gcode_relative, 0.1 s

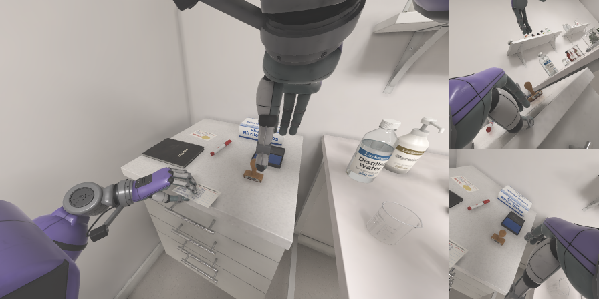R 415 65 1104, 0 0 -100, 100 0 0, 96, tips 15 -12 123, 21 106 124, 4 106 125, -13 107 122. L 416 259 890, 55 -50 -67, -50 45 -74, 17, tips 15 -30 124, 21 -61 126, 4 -62 125, -12 -61 122. Camera 196 39 1218, 76 37 -53, 44 -90 0

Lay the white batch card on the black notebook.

T2 G91 G1 X1.6 Y-0.5 Z4.3 A0.0 B0.0 C0.0 S7.7
T2 M100 (thumb) 0.3 -1.0 0.2
T2 M100 (index) 0.0 2.2 0.0
T2 M100 (ring) 0.0 1.2 0.0
